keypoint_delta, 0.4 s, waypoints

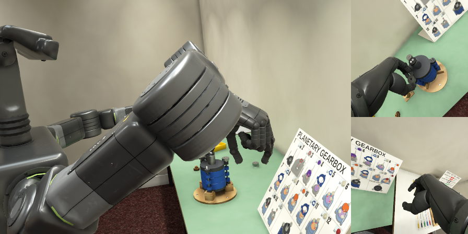R 118 275 693, 0 100 0, 95 0 -33, 21, tips 15 22 124, 15 72 126, 6 44 74, -10 40 66, -22 39 59. L 39 487 1300, 0 100 0, -99 0 17, 19, tips 16 -29 124, 23 -63 126, 6 -63 125, -10 -43 56, -22 -42 51. Base. Camera 628, -3 24 97, 99 12 0

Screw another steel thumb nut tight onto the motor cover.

R500500500504500499496500502t500500500i500499500m500500500r500500500l500499499 L500500502495500482502501516t500502500i500498500m500498500r500500500l500500500 B500500500
